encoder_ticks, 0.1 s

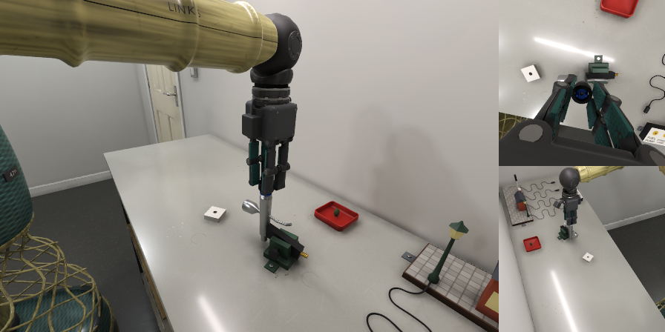R joints 128 48 53 84 -65 -87 -168, 817 -401 1018, 0 0 -100, 26 -96 0, 29. Torso joints 503. Camera 655 -761 1225, 30 86 -42, 95 -32 1
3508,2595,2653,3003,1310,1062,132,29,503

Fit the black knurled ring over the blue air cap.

3502,2597,2650,3007,1307,1070,126,20,503
